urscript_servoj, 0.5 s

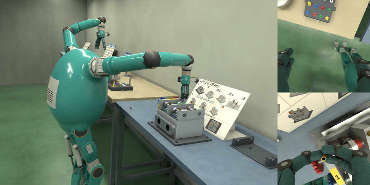R joints 90 95 -82 87 105 -87 137, 432 -508 1033, 0 -1 -100, -60 -80 1, 0, tips 0 -11 130, 12 4 129, -12 9 131. L joints 165 97 -130 94 -60 111 -68, 337 430 1255, 0 0 -100, 0 -100 0, 126, tips 0 75 145, 12 -74 147, -12 -74 147. Torso joints 484. Base. Camera -638 -1468 1400, 58 77 -24, 81 -59 7
servoj([1.5652, 1.6638, -1.4384, 1.5100, 1.8312, -1.5169, 2.3880]) # right
rq_move(254) # right
set_thumb([0.000, -0.011, 0.130]) # right
set_index([0.012, 0.004, 0.129]) # right
set_middle([-0.012, 0.009, 0.131]) # right
servoj([2.8874, 1.6976, -2.2694, 1.6397, -1.0475, 1.9329, -1.1801]) # left
rq_move(0) # left
set_thumb([0.000, 0.075, 0.145]) # left
set_index([0.012, -0.074, 0.147]) # left
set_middle([-0.012, -0.074, 0.147]) # left
set_torso([0.484])
set_base([0.000, 0.000, 0.0000])

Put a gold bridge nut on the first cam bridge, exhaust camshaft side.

servoj([1.5570, 1.6724, -1.4298, 1.5183, 1.8281, -1.5155, 2.7617]) # right
rq_move(243) # right
set_thumb([0.000, -0.015, 0.130]) # right
set_index([0.012, 0.007, 0.129]) # right
set_middle([-0.012, 0.012, 0.130]) # right
set_base([0.000, 0.000, -0.0002])
